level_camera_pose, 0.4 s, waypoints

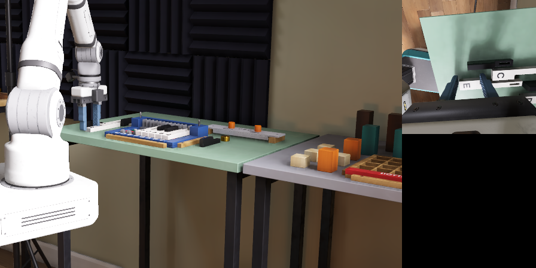R -334 322 1815, 0 100 -1, 55 0 83, 46. Base. Camera 1119, 0 18 98, 100 -3 0
R417581704500600499555500583046 B500500500

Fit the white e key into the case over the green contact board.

R417579704500600499555500583036
